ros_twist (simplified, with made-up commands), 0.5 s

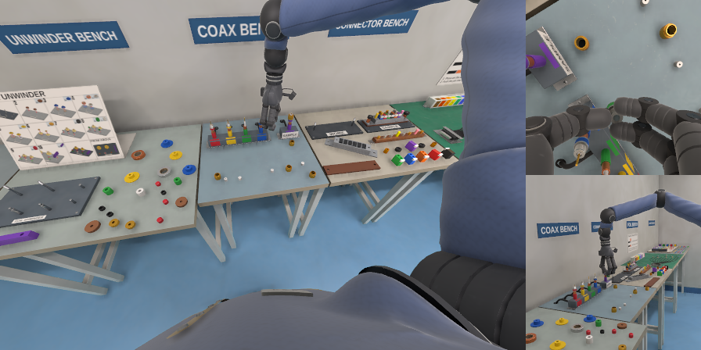R 765 -171 118, -7 4 -100, -84 54 8, 0, tips 0 -13 158, 15 10 160, -15 7 159. Base. Camera 132 -19 565, 63 -11 -77, -18 -98 0

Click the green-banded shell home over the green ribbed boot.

twist: {linear: {x: 0.098, y: 0.177, z: 0.070}, angular: {x: 0.01, y: 0.01, z: 0.00}}
gripper: {position: 0.000}
thumb: {thumb_x: 0.000, thumb_y: 0.000, thumb_z: 0.000}
index: {index_x: 0.000, index_y: 0.000, index_z: 0.000}
middle: {middle_x: 0.000, middle_y: 0.000, middle_z: 0.000}
cmd_vel: {linear: {x: 0.000, y: 0.000}, angular: {z: 0.000}}
